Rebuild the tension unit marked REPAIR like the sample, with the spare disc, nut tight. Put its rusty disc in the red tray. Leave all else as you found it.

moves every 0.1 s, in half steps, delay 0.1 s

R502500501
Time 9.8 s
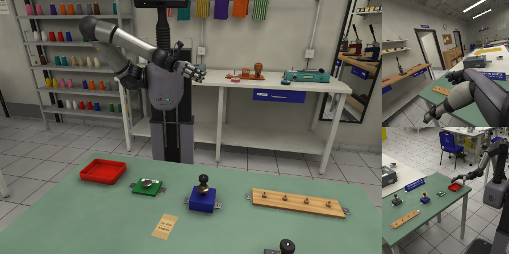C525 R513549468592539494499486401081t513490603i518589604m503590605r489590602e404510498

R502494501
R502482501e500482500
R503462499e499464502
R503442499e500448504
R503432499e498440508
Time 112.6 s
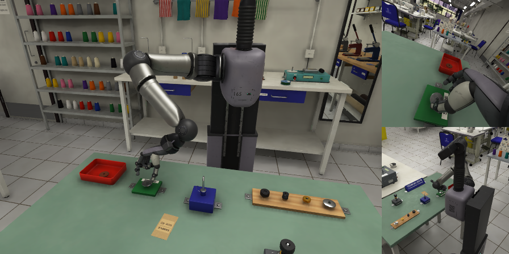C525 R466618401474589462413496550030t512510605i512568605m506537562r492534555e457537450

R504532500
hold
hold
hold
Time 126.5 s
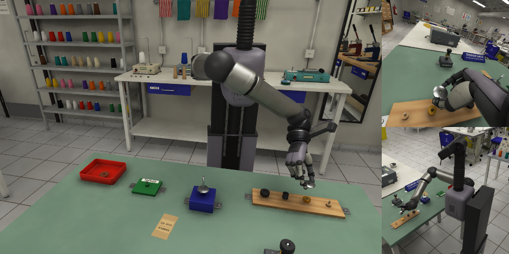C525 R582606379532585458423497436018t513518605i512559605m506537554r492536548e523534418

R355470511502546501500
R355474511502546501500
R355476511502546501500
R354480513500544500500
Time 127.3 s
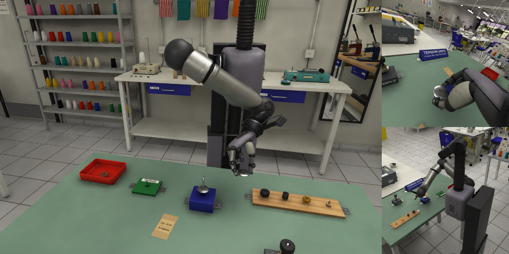C525 R536599381509585448402497479018t513518605i512559605m506537554r492536548e495526423

R374504510502540501500
R393510510502534501500
R424516507500524500500
R451518504499516502500
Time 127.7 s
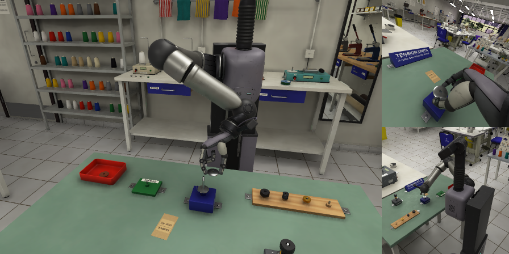C525 R516599383498585448400497499018t513518605i512559605m506537554r492536548e482527428

R476514502
hold
hold
hold
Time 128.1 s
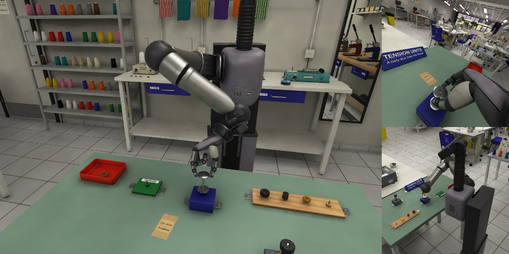C525 R511602383495585448400497504018t513518605i512559605m506537554r492536548e480528430

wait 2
R503500502
R503504502
R503508502
R502508501
hold
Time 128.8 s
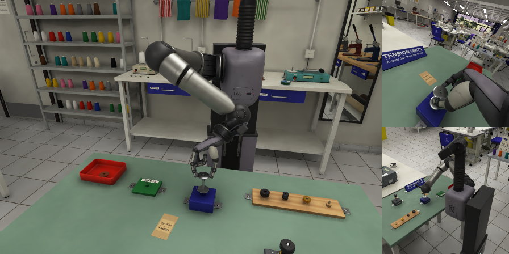C525 R511602383495585448400497504018t513518605i512559605m506537554r492536548e480528430

hold
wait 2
R502504501
R502510501
R502522501t499507499
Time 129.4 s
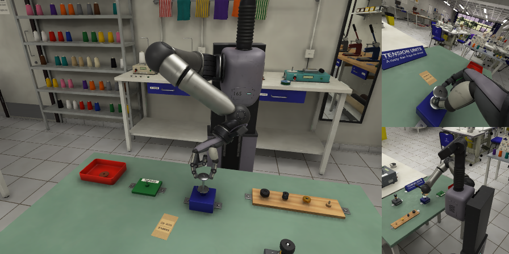C525 R511603383495585448400497504018t513518605i512559605m506537554r492536548e480529429

R502532501
R503540502
R503544502
R502538501
